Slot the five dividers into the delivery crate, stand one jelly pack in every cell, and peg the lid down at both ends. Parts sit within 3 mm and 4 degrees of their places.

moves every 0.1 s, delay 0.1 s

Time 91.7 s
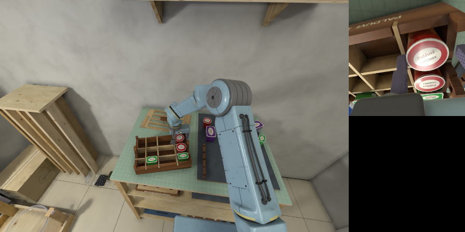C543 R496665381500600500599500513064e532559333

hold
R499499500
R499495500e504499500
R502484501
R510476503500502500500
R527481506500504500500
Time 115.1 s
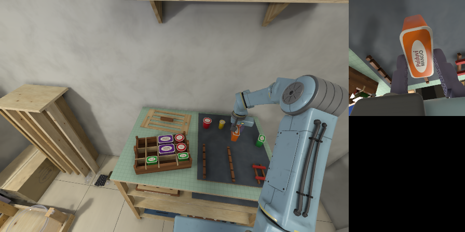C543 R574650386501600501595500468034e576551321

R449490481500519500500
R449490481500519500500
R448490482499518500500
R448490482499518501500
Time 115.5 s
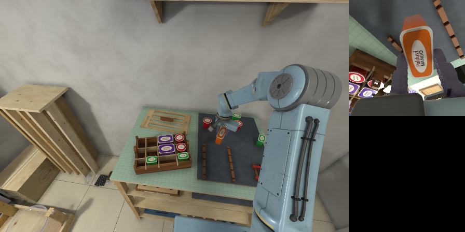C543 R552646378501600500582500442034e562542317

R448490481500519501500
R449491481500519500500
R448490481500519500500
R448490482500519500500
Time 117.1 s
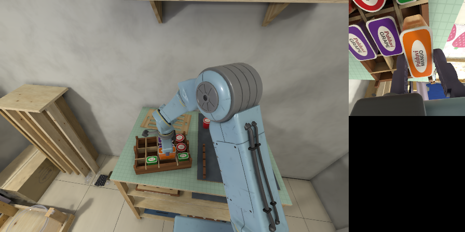C543 R486647354500600500513500401034e520538309

R500509501
R500520501500501499500
R500526500
R499525500
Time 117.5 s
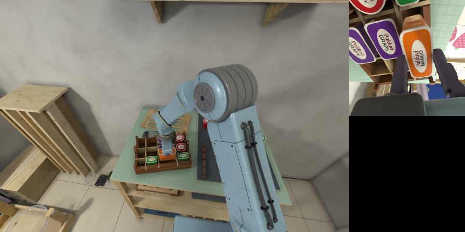C543 R486651355500600500513500401034e518540311

R500522500
R500519500
R500514499e499508509
R500511499
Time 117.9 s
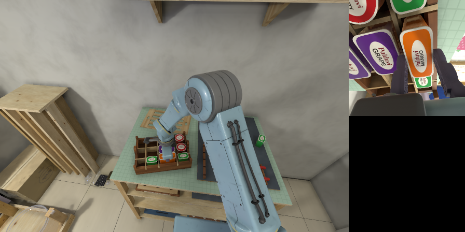C543 R486661355501600500512500401034e515545316

hold
R500501500
hold
hold
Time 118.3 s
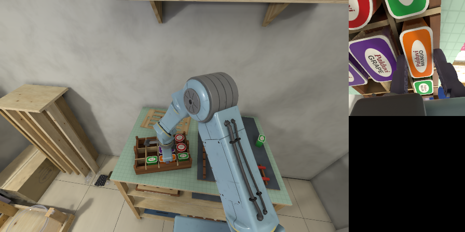C543 R486664355501600500513500401034e515547318

R500500500500500500530
hold
hold
hold
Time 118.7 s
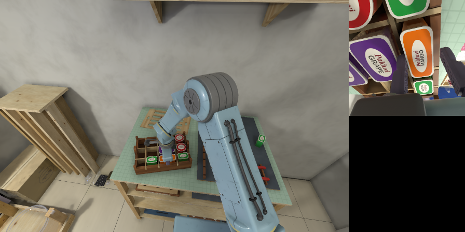C543 R486664355501600500513500401051e515547318

hold
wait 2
R500498500
R500490500
R500476501
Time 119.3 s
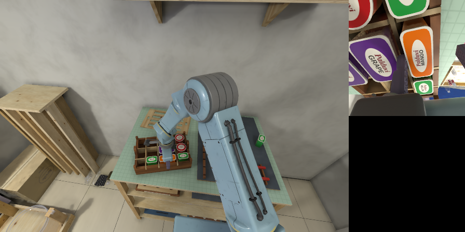C543 R486664355501600500513500401064e515547318

R507468506500498500500
R520469514501494499500
R533479523501491498500
R540491528502490497500
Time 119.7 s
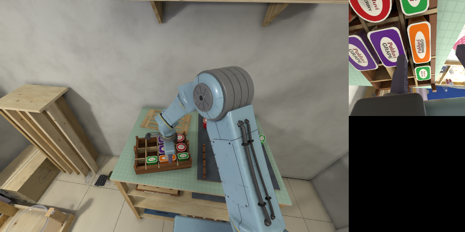C543 R490652358501600501517500401064e521541313

R544500532502489497500
R545504532502488497500
R546505532502488497500
R545504531502489497500
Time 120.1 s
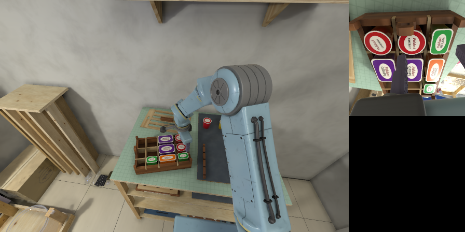C543 R509651371505600504533502406064e530542317

R545504531502489497500
R545504532502488498500
R545504532502488498500e529513514
R545503532503489497500e528514513
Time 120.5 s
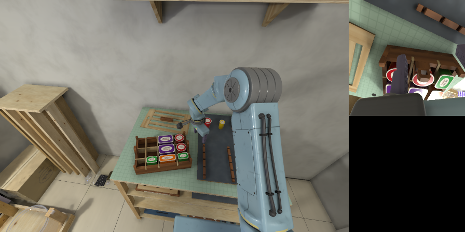C543 R528652384508599507549503413064e541547324

R544504531503489497500
R545504531502488497500
R545504531502488497500
R544504532502489497500
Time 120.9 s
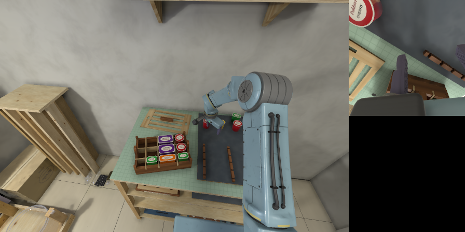C543 R548654398510599512564503423064e553553329

R544504532502489497500
R545504532503489497500
R545504531503488497500
R544504532502488498500
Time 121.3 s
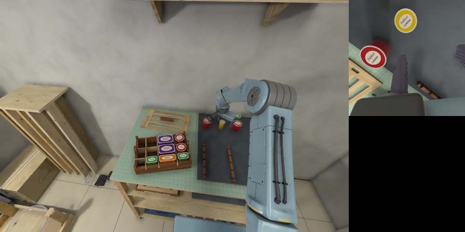C543 R567655411512598516576502435064e564563334

R541504529502490498500
R536503525502491498500
R525502519502493498500
R516501512502496499500
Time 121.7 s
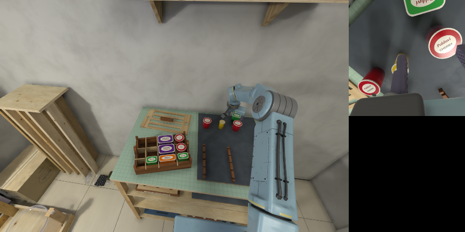C543 R585657424512597521586500449064e573575339

R508501506501498499500
R503500502
hold
hold
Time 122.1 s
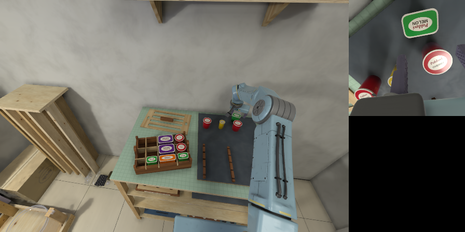C543 R590657427512597522588500452064e576579340

R503504510
R507510518
R508516518
R507517513
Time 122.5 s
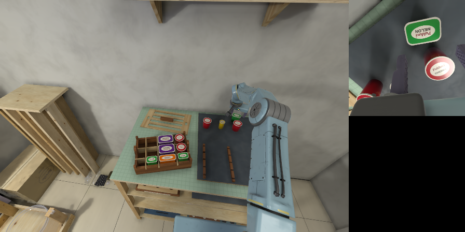C543 R591659431512597522588500452064e575585343

R506516508
R505513504
R503506501
hold
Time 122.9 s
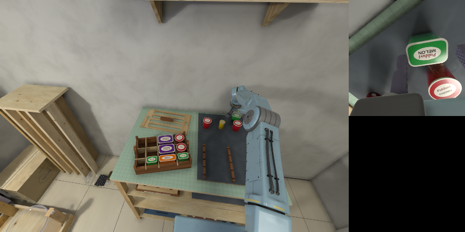C543 R594666435512597522588500452064e575596346

hold
R500500500500501500485
hold
hold
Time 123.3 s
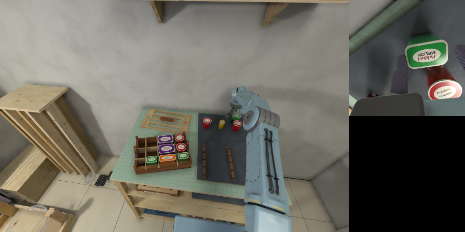C543 R594666435513597522587500451059e575596346

hold
R500498500
R500485500500500500496
R497472499
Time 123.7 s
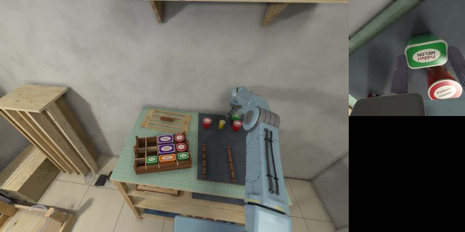C543 R594666435513597522587500451052e575596346

R484467492500503500500
R469471486500505500500e489456488
R458479480500507500500e484455487
R454489477500509500500
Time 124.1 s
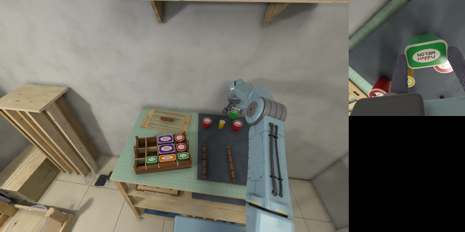C543 R585653431514597522585500447052e572583343

R452495477499509500500
R450496476499509500500
R451496476499509500500
R451496476500509500500
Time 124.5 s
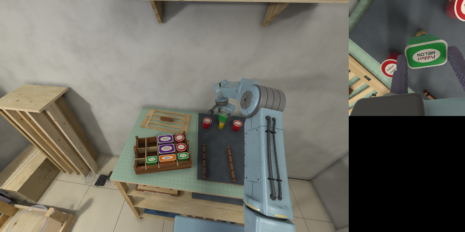C543 R564651420517597520576500435052e561568338

R452497477500509500500
R451497477499509500500
R451496477499509500500
R451496476500509500500e470488490
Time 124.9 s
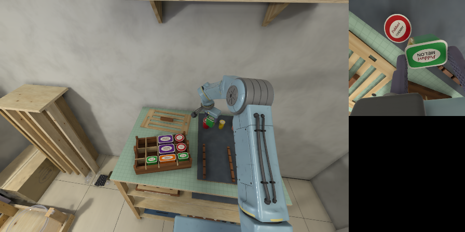C543 R543649410519597517567500426052e547559334

R451496476500509500500e471489490
R451497476500509500500e470492490
R451496476500509500500
R451496476499509500500
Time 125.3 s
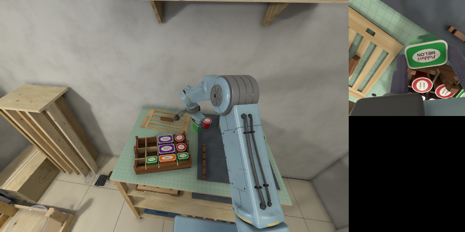C543 R522648400521597515556500417052e533554329

R451496477499509500500
R450497476500510500500
R451497476500510500500
R451497476500509500500
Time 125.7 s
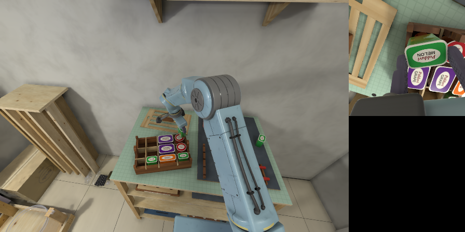C543 R500646390523597511543500410052e520552324

R452497477500508500500
R452497477499509500500
R451497477499509500500e474506492
R451497477500509500500e475507492
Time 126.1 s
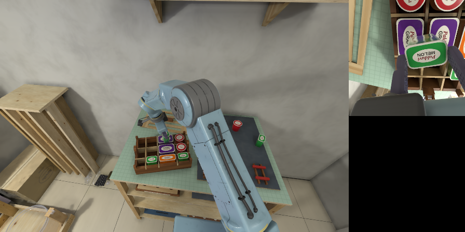C543 R479645380525597507530500405052e507553319

R451496476500509500500
R452497476500509500500
R458501480500507500500
R468504485500506500500
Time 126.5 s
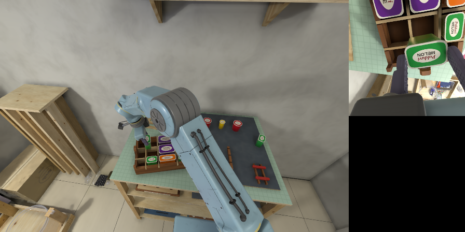C543 R458643370525597504517500401052e495556315

R481507491
R493508497
R500506499
hold
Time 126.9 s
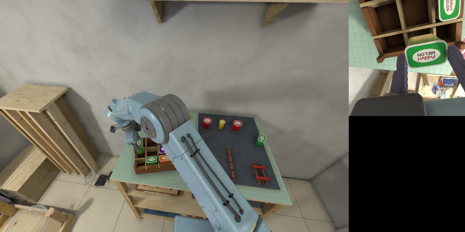C543 R451647367526597503513500401052e489560314

R500499500
hold
R500501500
R500510500500501500500
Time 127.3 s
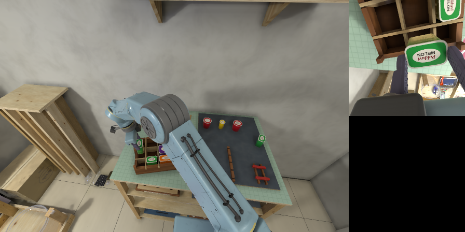C543 R451647366526597503513500401052e489560314

R499519501
R499525501
R500526500
R500522500
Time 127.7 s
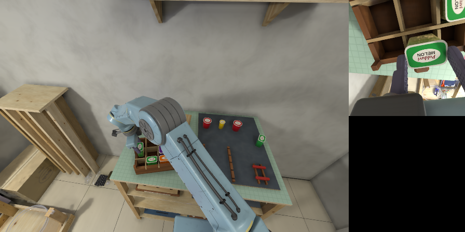C543 R451655367526597503513500401052e488564316

R500518500
R500514500
R500511500
R500506500
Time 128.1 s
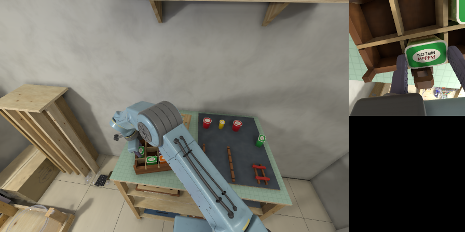C543 R451663367526597503513500401052e486568317

hold
hold
R500500500500501500510
R500500500500501500506
R500500500500500500500
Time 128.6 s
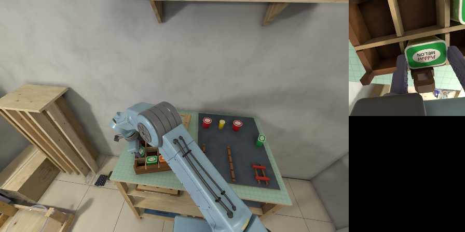C543 R451664367526597503512500401053e485569318

hold
hold
R500498501
R500490501
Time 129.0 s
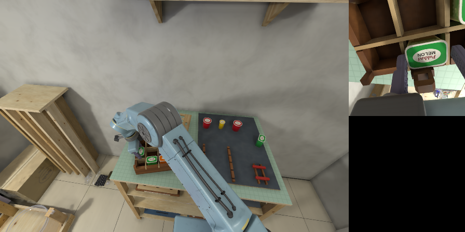C543 R451664367526597503512500401058e485569318

R500477501
R508469501500499500500
R522468502500497501500e523472496
R537475504499495501500e531470499
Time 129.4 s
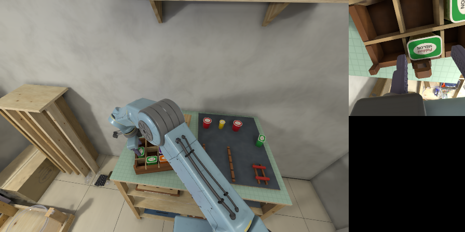C543 R452655367525597503513500401058e488564316

R547487504499493502500e534473501
R550497504498492502500
R553500504498492502500
R552501505499492502500
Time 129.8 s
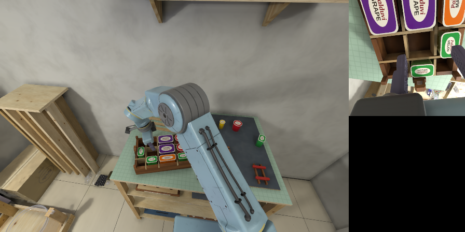C543 R471649369523597504522499403058e502552316

R552501505499493502500
R553501505498493502500
R552501504498492502500
R552501504499492502500
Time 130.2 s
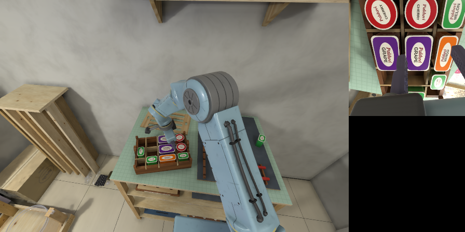C543 R494649371519598505534498406058e516546317

R552501504499493502500
R553500505499493502500e538493503
R552501505498492502500
R553501505498492502500
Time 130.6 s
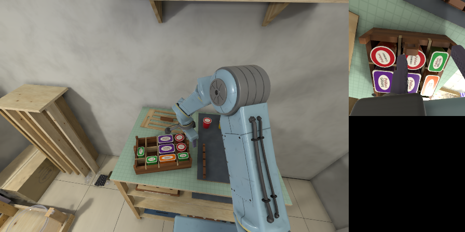C543 R516650373515599505544498410058e531542318

R552501504499492502500
R552501504499493502500
R552501505499493502500
R553501505499492502500
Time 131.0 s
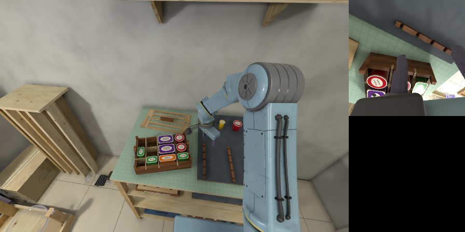C543 R539650374511599504555497417058e547541318

R553501504499492502500
R552501504499493502500
R552501505499493502500
R553501505498492502500e539510497
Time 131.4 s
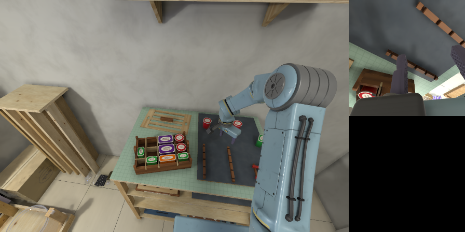C543 R562651376508600504564498424058e562543317

R553502504498492502500e540512497
R553502504499492502500
R552501504499492502500
R553501504499493502500
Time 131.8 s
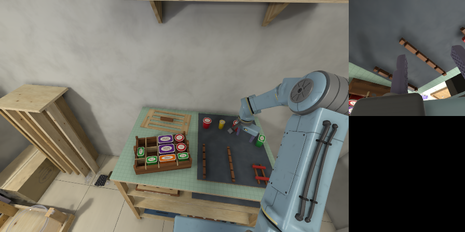C543 R585651378504600502573498432058e579547316

R553502505499493502500
R548503504499493502500
R539506503499494502500
R526508502500496501500
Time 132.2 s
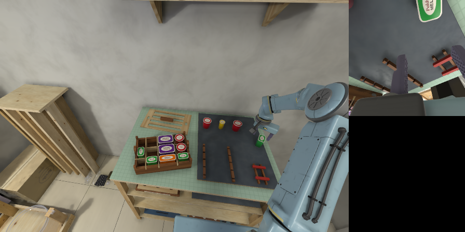C543 R607652380501600500580500441058e592554315

R512510501
R503507501
R500503500
R500501500
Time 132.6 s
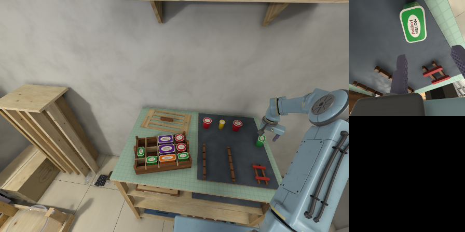C543 R614655380499600500583501444058e597559316

hold
hold
R503507508500500500488
R506514514
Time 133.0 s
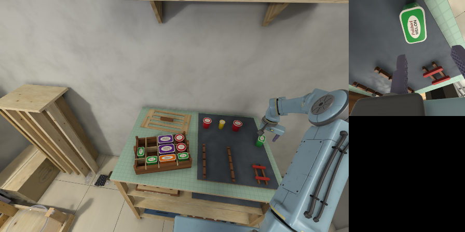C543 R614656381500600500582500443058e597559316

R507520514
R505520509500500499500
R504518504
R503513500
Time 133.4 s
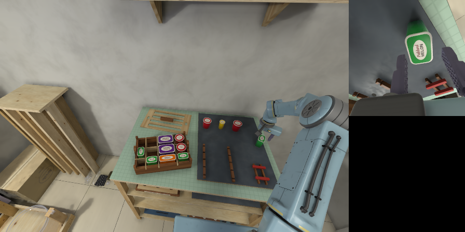C543 R617664386500600500583500444046e598567321

R502507498
hold
hold
hold
R500500500500500500485
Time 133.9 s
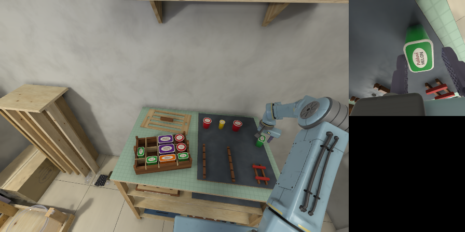C543 R617667385500600500582500443046e599569322

hold
hold
hold
R498493500
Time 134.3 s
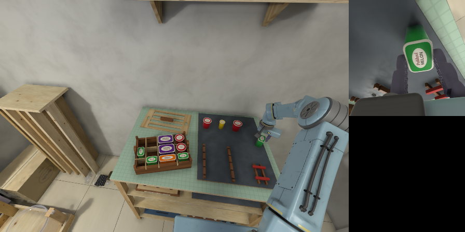C543 R618667385500600500583500443034e599569322

R494481500500499500496e497489494
R481476499500497500500e492482493
R464481498500495500500
R450487498500494500500
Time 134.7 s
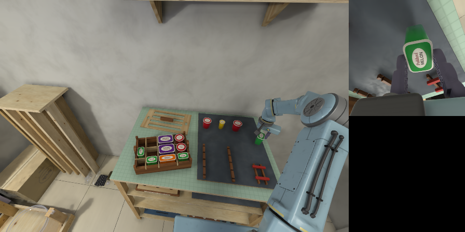C543 R612660385500600500584500446034e597564320

R447489497500494500500
R448489496499494500500
R448489497499494500500
R447490497500493500500
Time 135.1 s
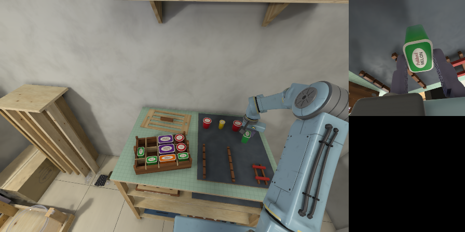C543 R589655384501600500589499454034e587555320

R448490497500493501500e478488499
R448489497500494501500e478489499
R448489497500494500500e476490500
R447489497500493500500
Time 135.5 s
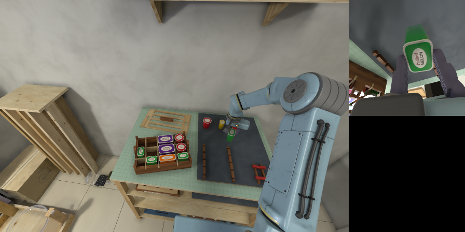C543 R566650382500600500593500462034e576550320

R448490496500493500500
R448490497500494500500
R448489497500494500500
R447489497499493500500
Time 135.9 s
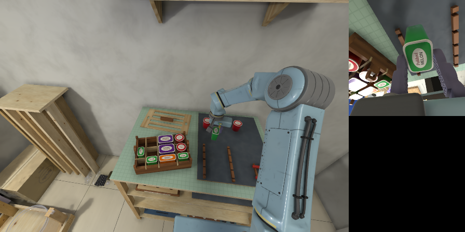C543 R544646381500600500596500472034e564546320

R447489496499493500500
R447490497500494501500e477499503
R448490497500494501500e478500503
R448490497500493500500e476502504
